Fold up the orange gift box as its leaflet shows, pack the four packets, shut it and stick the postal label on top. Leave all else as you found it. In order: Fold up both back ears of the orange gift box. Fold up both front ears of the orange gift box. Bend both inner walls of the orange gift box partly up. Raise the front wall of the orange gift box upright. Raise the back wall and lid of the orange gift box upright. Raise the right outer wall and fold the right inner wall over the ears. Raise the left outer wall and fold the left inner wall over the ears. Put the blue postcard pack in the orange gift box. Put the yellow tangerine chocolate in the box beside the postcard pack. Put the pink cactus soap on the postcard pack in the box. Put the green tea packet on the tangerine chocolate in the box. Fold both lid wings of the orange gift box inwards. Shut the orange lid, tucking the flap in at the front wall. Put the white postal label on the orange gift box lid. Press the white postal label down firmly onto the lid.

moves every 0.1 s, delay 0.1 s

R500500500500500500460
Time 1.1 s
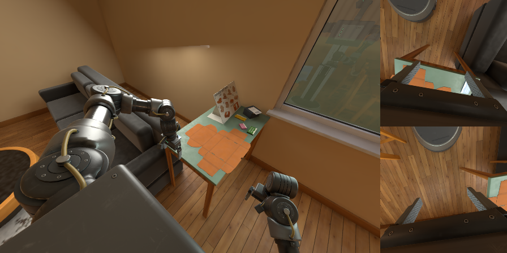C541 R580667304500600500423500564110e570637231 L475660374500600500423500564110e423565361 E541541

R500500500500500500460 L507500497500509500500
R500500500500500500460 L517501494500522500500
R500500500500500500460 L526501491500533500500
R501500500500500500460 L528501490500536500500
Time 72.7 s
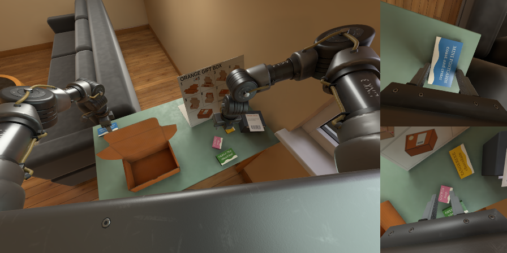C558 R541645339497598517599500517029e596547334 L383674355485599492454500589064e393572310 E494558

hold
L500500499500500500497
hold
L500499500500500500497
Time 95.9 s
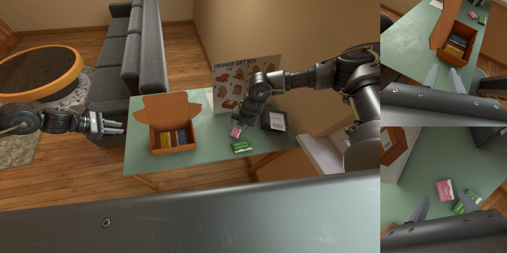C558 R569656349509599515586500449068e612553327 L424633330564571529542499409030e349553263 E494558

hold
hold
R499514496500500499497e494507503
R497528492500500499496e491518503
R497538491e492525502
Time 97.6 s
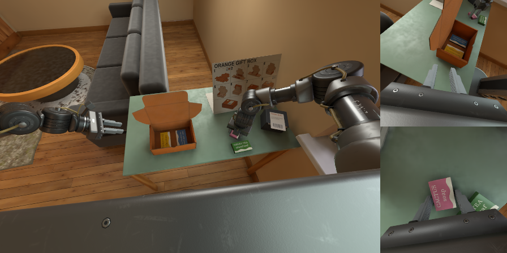C558 R568674346510598515586499449055e608565327 L424632330564571529542499409030e349553263 E494558

hold
R500500499500500500497
hold
R500500500500500500497
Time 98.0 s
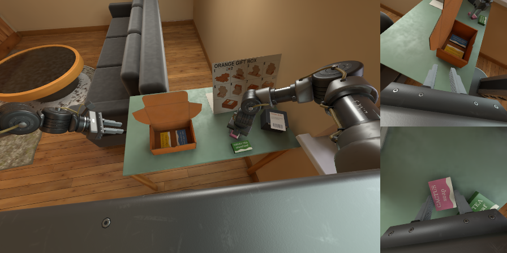C558 R568674346510598515586499448049e608565327 L424632330564571529542499409030e349553263 E494558

hold
R500500500500500500497
hold
hold
R489474498
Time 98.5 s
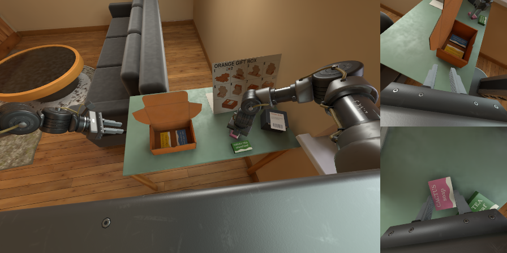C558 R568674346510598515586499448047e608565327 L424632330564571529542499409030e349553263 E494558

R477450496500498500500e491467510
R464440494501491501500e482459513
R455448489500483500500
R445460486500475500500
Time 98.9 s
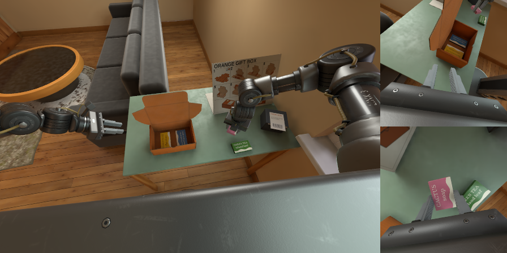C558 R558657344508598516589500455047e605556330 L424633330564571529542499409030e349553263 E494558

R438471485499471499500
R432482488499473500500
R430491492500478500500
R428498495500482500500e434500508
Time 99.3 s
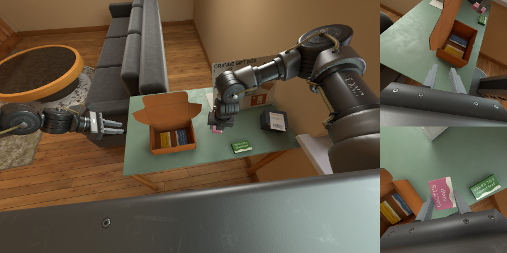C558 R533647339502598517600500490047e586548336 L424633330564571529542499409030e349553263 E494558

R427501496500484500500e434501505
R427503497500486500500e434505499
R431509496500488500500e439509495
R445526496500492501500
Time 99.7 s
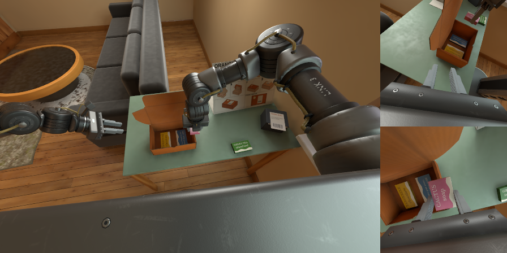C558 R504647337499599517599499512047e560549338 L424632330564571529542499409030e349553263 E494558

R463544495
R483552497
R496549500
R502537501
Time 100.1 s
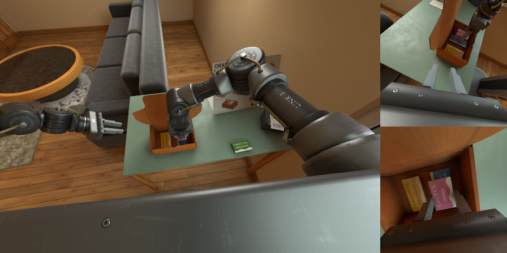C558 R491664336498599517599500517047e544561334 L424632330564571529542499409030e349553263 E494558

R502522500501500500500
R501509500
hold
R501503500500500500496
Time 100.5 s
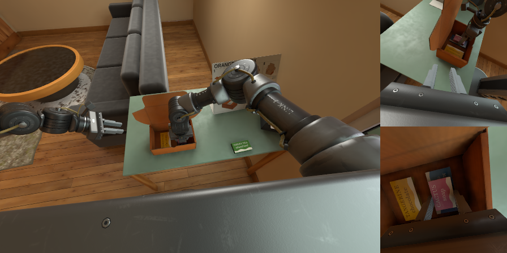C558 R491671336498598517599499517047e542568333 L424632330564571529542499409030e349553263 E494558

R501503500500500500508
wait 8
R500500500
hold
hold
hold
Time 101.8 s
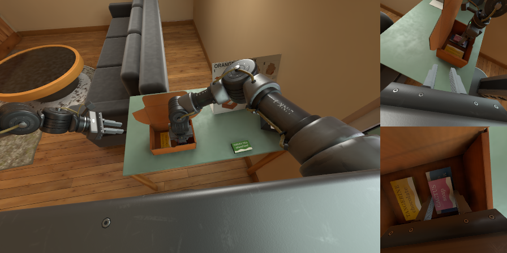C558 R491671336498598517598499517047e542568332 L424632330564571529542499409030e349553263 E494558

R501500500500500500514
hold
hold
hold
hold
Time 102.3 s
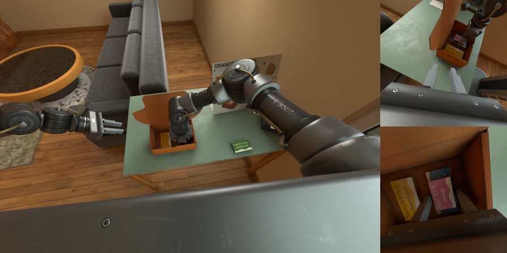C558 R491671336497598517598499517061e542568333 L424632330564571529542499409030e349553263 E494558

R501483500
R501459500
R508442501
R519442502
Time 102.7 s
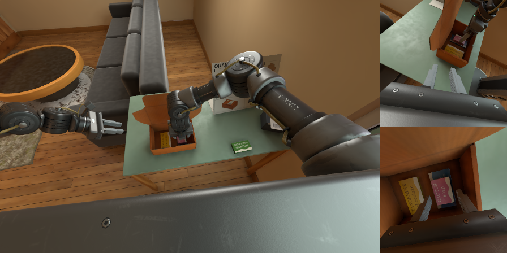C558 R491661336497598518598500517061e544563334 L424632330564571529542499409030e349553263 E494558

R536456504499505500500
R553476506499511500500e548478508
R565491505499520500500e553488505
R568496503500527500500
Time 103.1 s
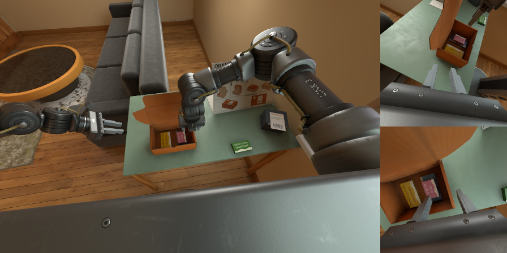C558 R507646338499598518600500507061e557550338 L424633330564571529542499409030e349553263 E494558

R567499500500531500500e549492500
R565500498500533499504e544487497 Le500501500
R561501495500534499500e540491495
R557503492500535500508e540498494
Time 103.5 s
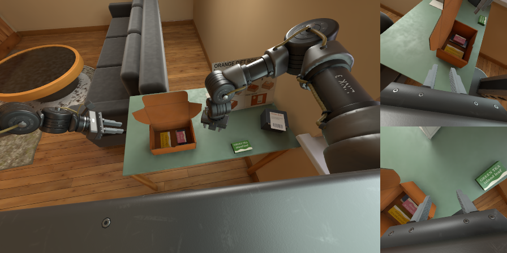C558 R534645338506598517594500465061e577546338 L424632330564571529542499409030e349553263 E494558

R552505488500534500500
R549507486499534500504
R545507484499534500500
R545507484500534499504
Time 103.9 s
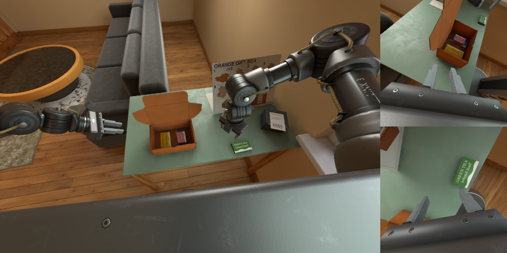C558 R554648333513599512567500425073e593547335 L424632330564571529542499409030e349554263 E494558

R544511484500533499500
R542516485500532500500
R530517489500523500500e524511488
R514514494500511500500e509507495
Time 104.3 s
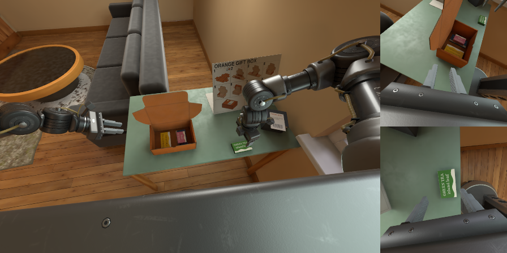C558 R572653327517598505527500404077e609551329 L424633330564571529542499409030e349554263 E494558

R502508499
hold
hold
hold
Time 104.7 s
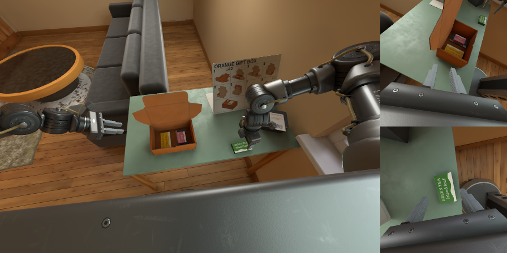C558 R573656326517598504522500402077e611553327 L424633330564571529542499409030e349554263 E494558

R501500500500500500500
hold
hold
hold
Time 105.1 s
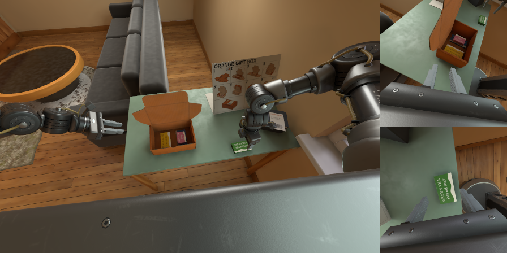C558 R573656326517598504522500402077e611553328 L424633330564571529542499409030e349554263 E494558

hold
hold
R500500499
hold
hold
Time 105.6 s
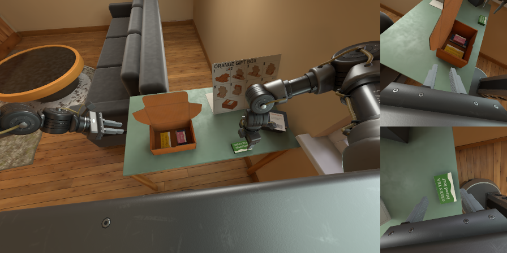C558 R573656326517598504522500402077e611553328 L424633330564571529542499409030e349554263 E494558

hold
R496514498500500500497
R493528496500500500496
R494537495
R496536498
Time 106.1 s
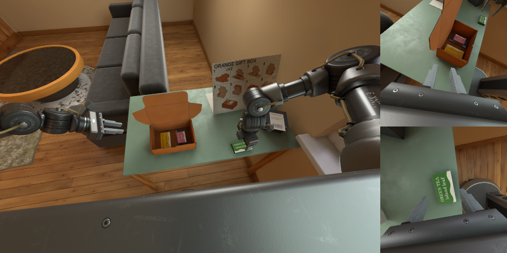C558 R572661325517598504522500402073e609557328 L424633330564571529542499409030e349554263 E494558

R499530498500501500500
R499522499
R500511500
hold
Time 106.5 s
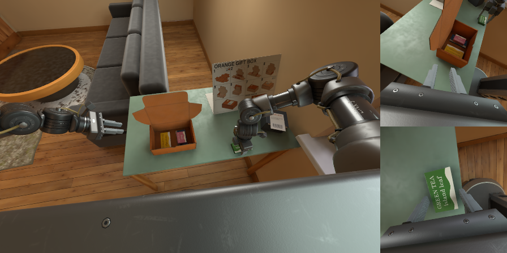C558 R571673324518598503521500402073e606567328 L424633330564571529542499409030e349554263 E494558

R500500501
R500500500500500500497
R500500500500500500496
hold
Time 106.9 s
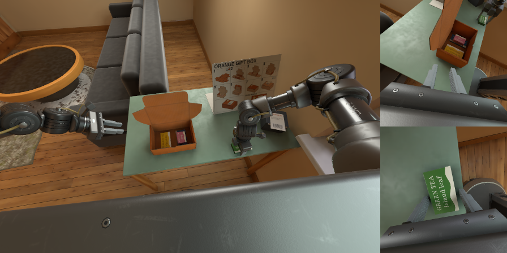C558 R571675325517598503521500402072e606568327 L424633330564571529542499409030e349554263 E494558

R500499500500500500497
hold
R500500500500500500497
hold
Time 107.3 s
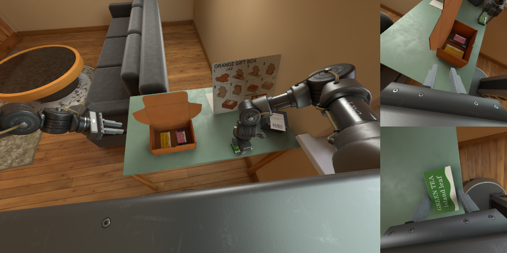C558 R571674325517598503521500402063e606568327 L424633330564571529542499409030e349554263 E494558

R500500500500500500497
hold
R500500500500500500497
hold
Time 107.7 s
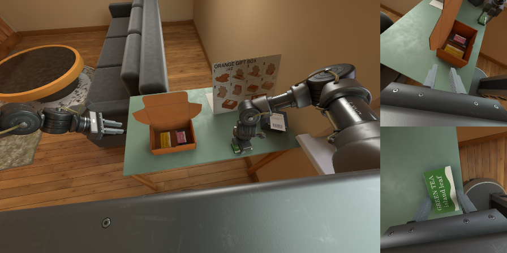C558 R571674325517598503521500402058e606568327 L424633330564571529542499409030e349554263 E494558

R500500499500500500497
hold
R500500500
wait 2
R499473501500499500500e502479504
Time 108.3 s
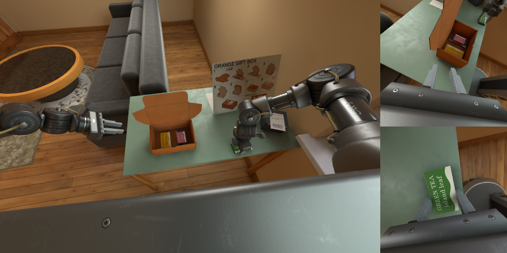C558 R571674325517598503521500402057e606568328 L424633330564571529542499409030e349554263 E494558

R495448502500495500500e502461507
R482442508500485500500e491457511
R468455513500474500500e477465514
R459469518500467500500e467474515
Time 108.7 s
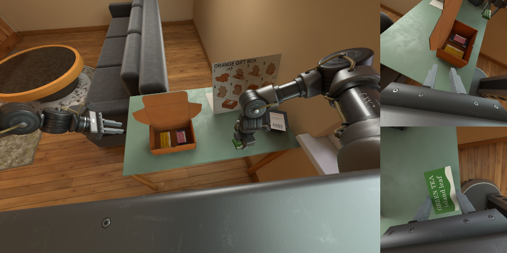C558 R568659326517598505529500404057e605556330 L424632330564571529542499409030e349554263 E494558

R456479519500464500500
R455485518500464500500
R453486518500464500500
R447488515500465500500
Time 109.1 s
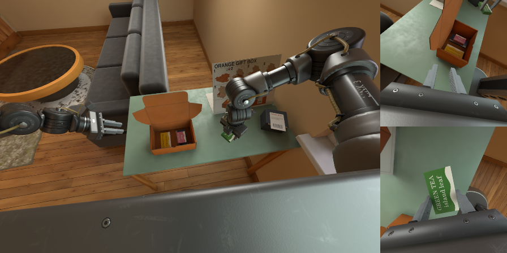C558 R551649333512598512570500429057e592548335 L424633330564571529542499409030e349554263 E494558

R440492509500468500500e451492508
R433496502500472500500
R430499497500477500500
R430501493500480500500
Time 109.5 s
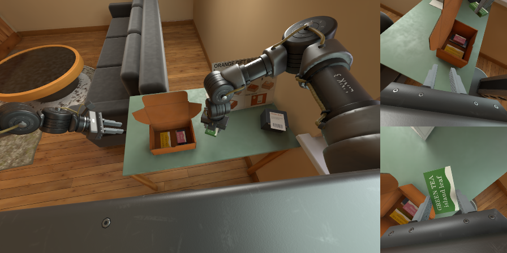C558 R527645337506598516594500467057e573545338 L424632330564571529542499409030e349553263 E494558

R430502492500480501500
R431501493500480501500
R430502493501481501500e441501488
R430503492501482500500
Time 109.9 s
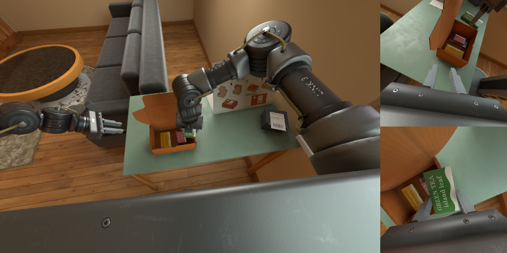C558 R499646334501599517600500495057e549547337 L424632330564571529542499409030e349553263 E494558

R433507492500484500500
R447524493500490501500
R465542495500496501500e472543483
R484552498e485551486
